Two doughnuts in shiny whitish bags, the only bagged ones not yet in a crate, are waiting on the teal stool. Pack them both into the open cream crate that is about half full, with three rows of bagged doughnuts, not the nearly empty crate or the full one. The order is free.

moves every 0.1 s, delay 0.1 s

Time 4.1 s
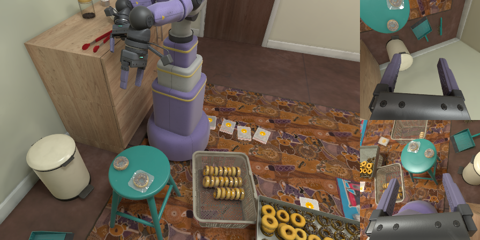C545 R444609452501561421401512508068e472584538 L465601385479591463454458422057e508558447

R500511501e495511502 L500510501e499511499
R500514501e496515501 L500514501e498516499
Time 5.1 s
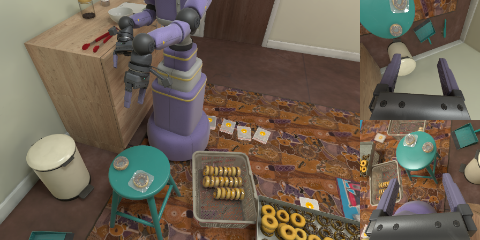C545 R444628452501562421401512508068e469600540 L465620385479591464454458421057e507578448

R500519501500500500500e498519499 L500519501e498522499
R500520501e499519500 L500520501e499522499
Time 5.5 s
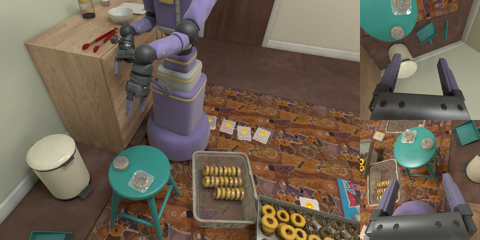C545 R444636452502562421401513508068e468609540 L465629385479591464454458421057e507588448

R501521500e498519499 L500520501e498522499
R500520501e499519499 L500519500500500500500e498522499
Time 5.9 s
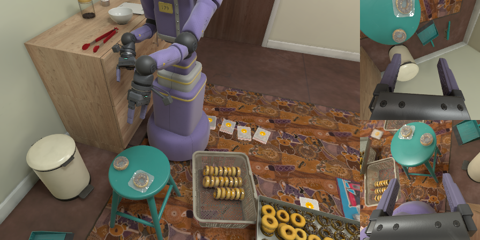C545 R444645452502562421401513508068e468617540 L465638385479591464454459421057e507599448

R501521501e499519500 L501522501e499524500
R501522501e499519500 L501521501e498523499
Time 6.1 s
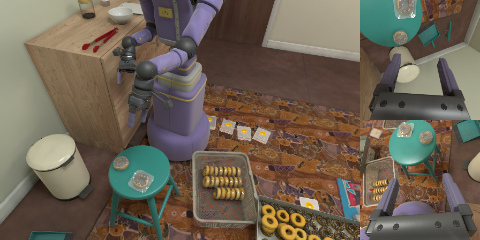C545 R444649452502562421401513508068e468621540 L465642385479591464454459421057e506604448

R500521500e499519499 L500520501e498523499
R500520500e499519499 L500520501e498523499
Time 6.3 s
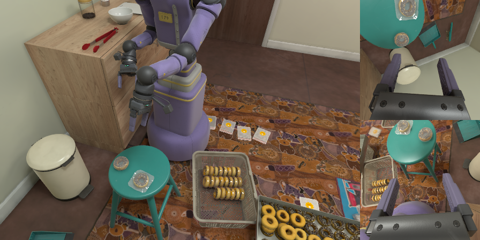C545 R444654452502562421401513508068e468625540 L465647385479591464454459421057e506609448

R500519501e499519499 L501520501e498523499
R500521501e499519500 L501521500e498523499
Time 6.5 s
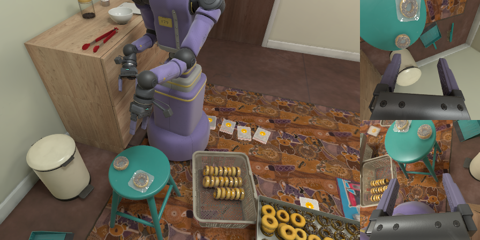C545 R444658452502562421401513508068e468629540 L465651385479591464454459421057e506615448

R500521501e499519499 L500520500e498523499
R501521500e499519499 L500521501e498523499
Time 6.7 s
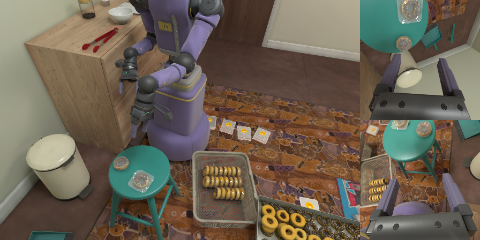C545 R444663452502562421401513508068e467633540 L465656385479591464454459421057e506620448

R501520501e499518499 L500520501e498523500
R500520501e499519499 L500520501e498523500
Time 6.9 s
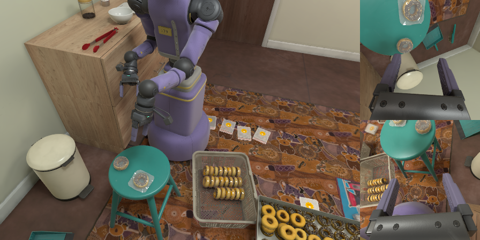C545 R444667452502562421401513508068e467637540 L465660385479591464454459421057e505625448

R500520501e499519499 L501520501e498523499
R500520500e499519499 L501520500e498523499
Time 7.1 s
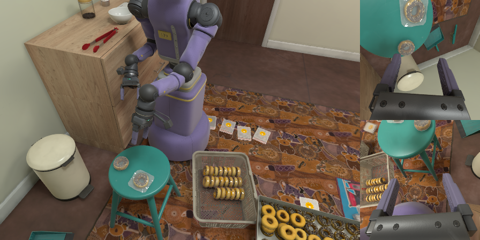C545 R444671452502562421401513508068e467641540 L465664385479591464454459421057e505631448

R501521500e499519499 L500520500e497523499
R501522500e499519499 L500521500e497523500
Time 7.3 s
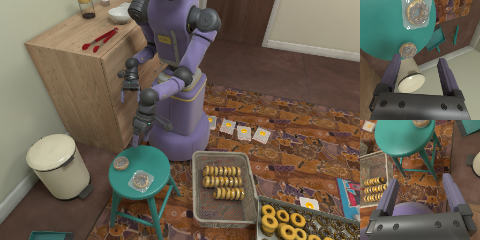C545 R444676452502562421401513508068e467645540 L465669385479591464454459421057e505636448

R500521501e499518499 L501520501e497523500
R500520501e499518499 L500520501e497523500
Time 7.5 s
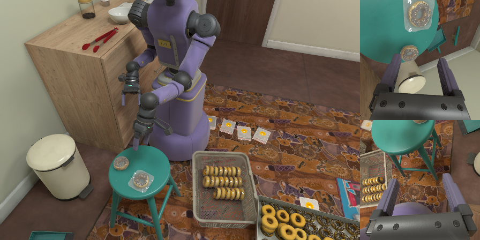C545 R444681452502562421401513508068e467649540 L465673385479591464454459421057e504641448

R500520501e500518499 L500520501e497523500
R500520500e500518499 L500520500e496523500
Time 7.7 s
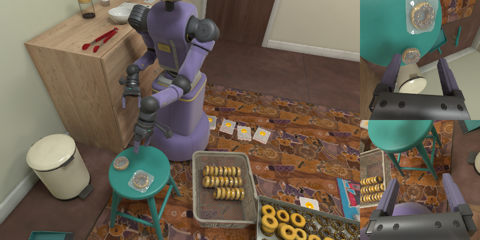C545 R444685452502562421401513508068e467653541 L465678385479591464454459421057e503647448

R501518500e500518499 L501518500e496523500
R501515500e500518499 L501514500e496522499
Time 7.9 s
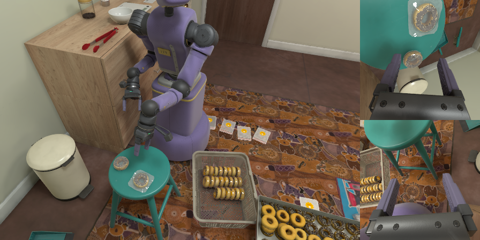C545 R444689452502562421401513508068e467657540 L465682385479591464454459421057e503652449

R500512500e501515499 L500511501e495518500
R500508500e501509499 L500507501e496510501
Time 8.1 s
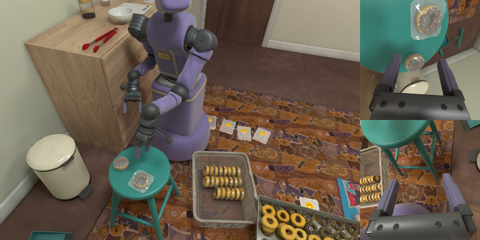C545 R444692452502562421401513508068e467661540 L465685385479591464454458421057e502657449

R500504500e500504499 L500503500e497504501
Re500501500
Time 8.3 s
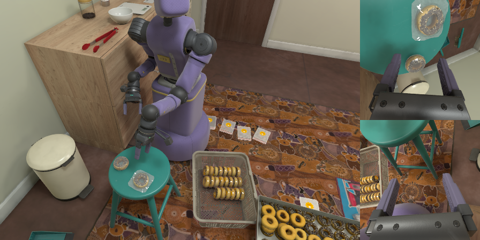C545 R444694452502562421401513508068e467663540 L465686385479591464454458422057e501660449

hold
hold
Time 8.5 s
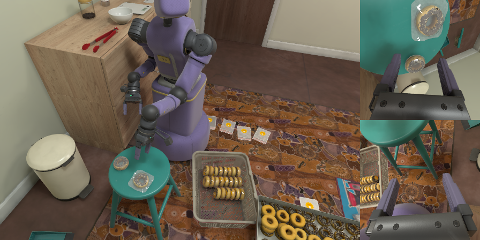C545 R444694452502562421401513508068e467664540 L465686385479591464454458421057e500660449

hold
L501502500
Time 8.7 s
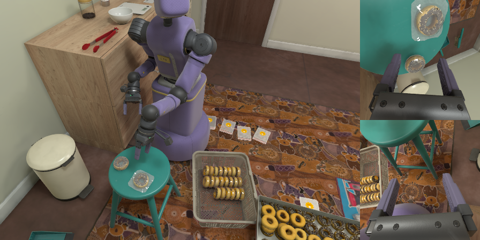C545 R444694452502562421401513508068e467663540 L465687385479591464454458421057e500660449

L503506494
L505512487499500501500
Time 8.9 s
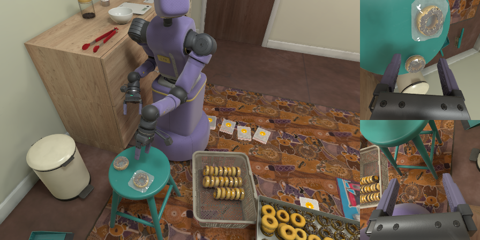C545 R444694452502562421401513508068e467663540 L465687385479591464454459421057e501660449

L507520483
L507527483
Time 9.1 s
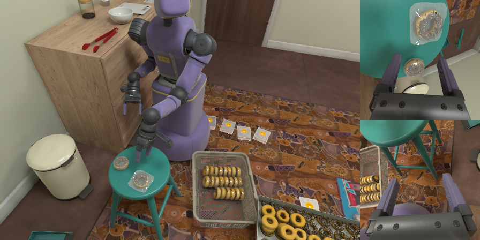C545 R444694452502562421401513508068e467663540 L466689382479591464454458422057e501659447

L505531488
L504531493
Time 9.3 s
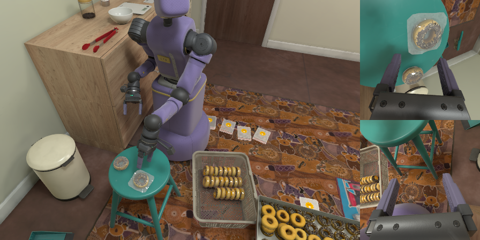C545 R444694452502562421401513508068e467663540 L467693379479591464454458422057e503658445

L502526497
L501519499500500500489
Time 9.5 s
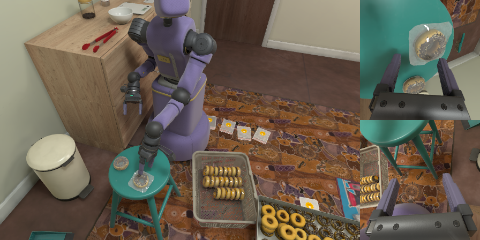C545 R444694452502562421401513508068e467663540 L468702376479591463454458422057e504658443

L498511496
L496505493499500500483
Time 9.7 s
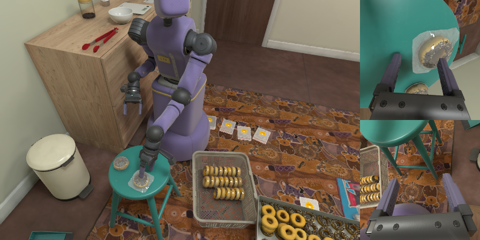C545 R444694452502562421401513508068e467663540 L469706376479591464454458422057e504657443

L496505494
L498504497500500501493
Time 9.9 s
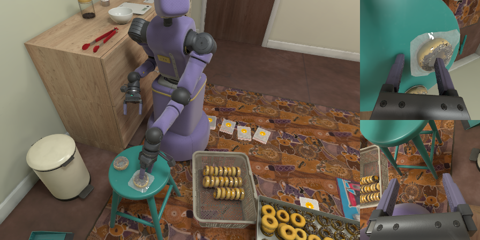C545 R444694452502562421401513508068e467663540 L468707374479591464454458422041e503655440

L498503498500500501500
L499502498499500500490
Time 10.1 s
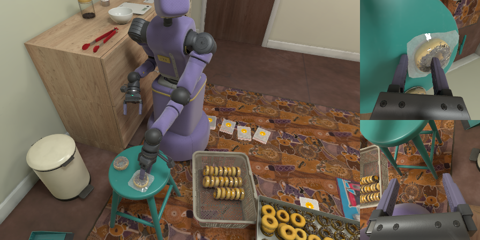C545 R444694452502562421401513508068e467664540 L467707373479591464454458422034e503654439

L499503498499500500490
L499503499500500500500
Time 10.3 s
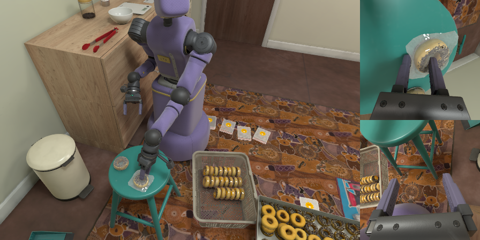C545 R444694452502562421401513508068e467664540 L467708373479590463454457422025e503653439

L499503499
L499503499
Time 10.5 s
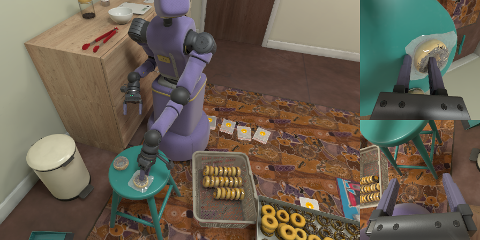C545 R444694452502562421401513508068e467663540 L467708372479590463454457422025e502653438

hold
hold
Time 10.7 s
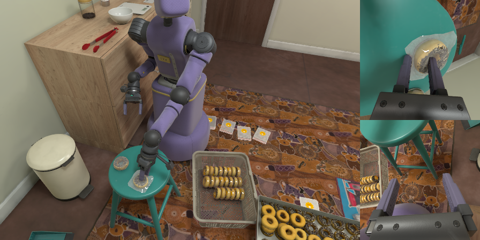C545 R444694452502562421401513508068e467663540 L466708372479591463454458422025e502651437

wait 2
L500503500500500500497
hold
